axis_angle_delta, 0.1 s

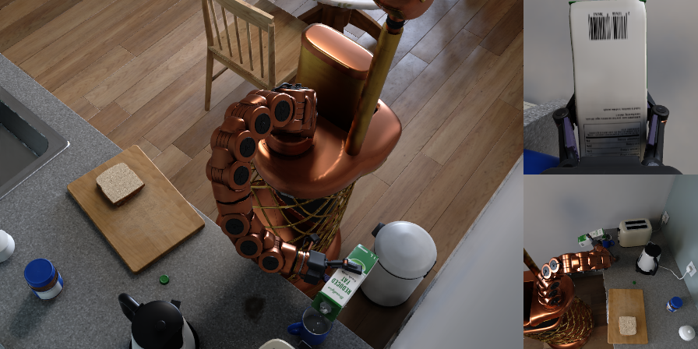R 352 443 109, -44 89 -13, -31 -1 95, 67. Camera 1008 565 1524, -44 -30 -84, -64 77 6

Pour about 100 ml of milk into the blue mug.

position: 0.5 -0.1 -0.7; rotation: 0.02 -1.00 0.00 9.5; gripper: 4.3
